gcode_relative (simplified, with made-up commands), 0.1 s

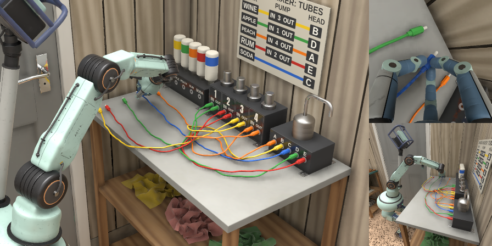R 544 343 50, 0 74 -68, 87 34 36, 9, tips 0 -15 146, 7 4 144, -12 8 147. Base. Camera -453 -1343 975, 51 71 -48, 82 -58 1

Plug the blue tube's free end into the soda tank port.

G91 G1 X0.0 Y0.0 Z0.0 A0.0 B0.0 C0.0 S0.0
